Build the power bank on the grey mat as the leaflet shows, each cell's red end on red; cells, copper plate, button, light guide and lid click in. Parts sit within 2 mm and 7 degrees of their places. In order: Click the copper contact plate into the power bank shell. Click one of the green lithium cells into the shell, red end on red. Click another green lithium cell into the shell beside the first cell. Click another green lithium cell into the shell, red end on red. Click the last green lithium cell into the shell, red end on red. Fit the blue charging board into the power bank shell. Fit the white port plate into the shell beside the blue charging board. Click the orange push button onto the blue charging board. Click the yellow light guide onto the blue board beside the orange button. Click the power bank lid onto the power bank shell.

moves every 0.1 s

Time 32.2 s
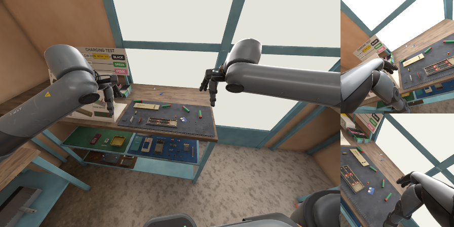C544 R543574357500600500489500599096t517487622i529606624m506607625r482607621e616531273 L442574344500600500511500401096t517513622i529394623m506393625r482393621e381567265 E493543

hold
B501500504
B503500513
B507500527
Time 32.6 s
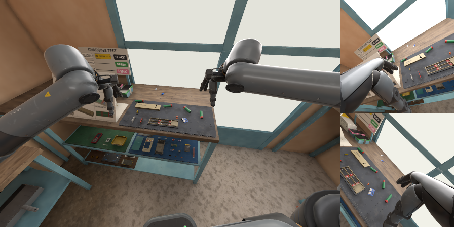C543 R543574357499600501489499599096t517487622i529606624m506607625r482607621e616531272 L442574344500600500511500401096t517513622i529394623m506393625r482393621e381567267 E493543

R498500501 L498501501 B510500540
L497501501 B513501551
R497500501 B516501560
B518501567
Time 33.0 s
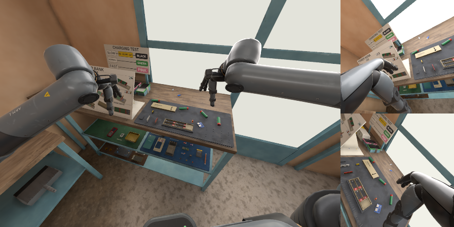C544 R542574357500600500489499599096t517487622i529606624m506607625r482607621e617531269 L441574344500600500511500401096t517513622i529394623m506393625r482393621e382567267 E493543

L499500500 B519501572
L499500499 B519501576
R499500500 B520502577
B520502575
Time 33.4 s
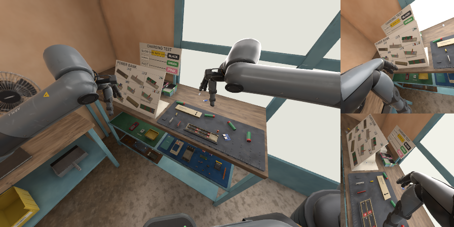C544 R542574357500600500489500599096t517487622i529606624m506607625r482607621e617531269 L441574343500600500511500401096t517513622i529394623m506393625r482393621e382567267 E493543

B519501570
B517501563
B514501556
L501499499 B512501547
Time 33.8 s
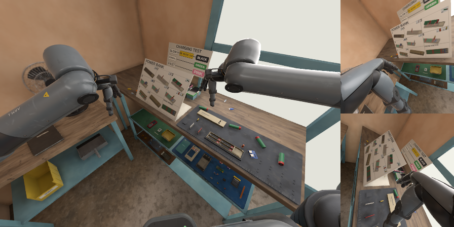C544 R542574357500600500489500599096t517487622i529606623m506607625r482607621e617531270 L441575343500600500511500401096t517513622i529394623m506393625r482393621e382567266 E493543

R501499498 L501499499 B509501534
B506501522
L502500500
R503500499 L503499500
